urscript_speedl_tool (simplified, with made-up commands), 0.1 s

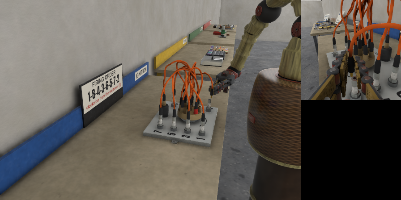R 335 433 1242, -61 14 -78, -78 0 62, 13. Base. Camera 572, 0 37 93, 100 -1 0

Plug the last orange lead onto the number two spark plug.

speedl(in_tool([-0.014, 0.028, 0.019, -0.01, 0.04, -0.06]), a=5)
rq_move(255)
set_base([0.000, 0.000, 0.00])
